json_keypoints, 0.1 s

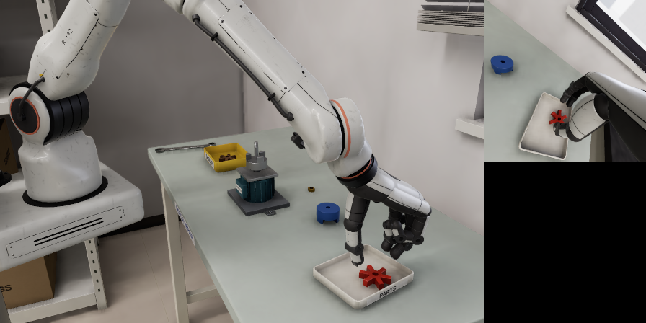R 445 -512 863, -1 3 -100, 96 -26 -2, 55, tips 21 28 177, 33 105 178, 9 104 178, -14 57 94, -31 55 85. Camera -153 -891 1314, 57 73 -37, 78 -62 -4
{"arm": {"points": [446.4, -515.1, 982.7, 409.1, -501.7, 863.4, 481.3, -521.5, 862.1], "thumb": [21.2, 28.3, 177.1], "index": [33.4, 104.6, 178.3], "middle": [9.1, 104.3, 177.9], "ring": [-13.9, 57.2, 93.7], "little": [-30.6, 55.3, 84.7]}}

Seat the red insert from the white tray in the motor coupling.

{"arm": {"points": [445.2, -515.4, 965.7, 408.2, -502.7, 846.2, 480.3, -522.3, 845.2], "thumb": [21.3, 28.1, 176.2], "middle": [9.1, 104.4, 178.6], "ring": [-13.9, 57.3, 93.3], "little": [-30.1, 55.6, 84.4]}}
